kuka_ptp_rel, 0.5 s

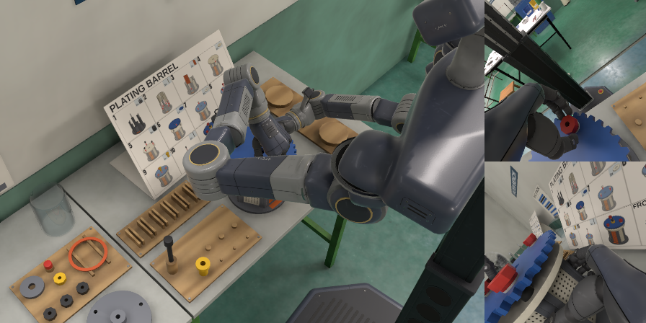R joints 33 23 -46 44 110 -74 -33, 456 -34 85, -39 91 -14, 92 39 0, 86, tips 15 -8 124, 20 93 125, 4 93 126, -12 93 121, -28 91 108. L joints 14 73 -93 73 104 -105 -126, 377 59 180, 0 0 -100, 99 -14 0, 30, tips 15 -24 124, 24 -69 125, 6 -68 125, -10 -42 56, -22 -42 51. Torso joints 717. Base. Camera -102 819 1331, 37 -50 -78, -79 -61 2

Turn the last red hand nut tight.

R: PTP_REL {A1 -0.05, A2 0.01, A3 0.02, A4 -0.12, A5 0.05, A6 -0.01, A7 -0.13}
R: GRIP(71.8)
L: PTP_REL {A1 12.44, A2 -4.68, A3 3.13, A4 6.89, A5 0.98, A6 12.29, A7 26.15}
L: GRIP(34.7)
L: SET_middle({middle_x -0.1, middle_y -1.9, middle_z 0.0})
L: SET_ring({ring_x 0.2, ring_y 1.4, ring_z 7.0})
L: SET_little({little_x -0.1, little_y 2.8, little_z 7.8})
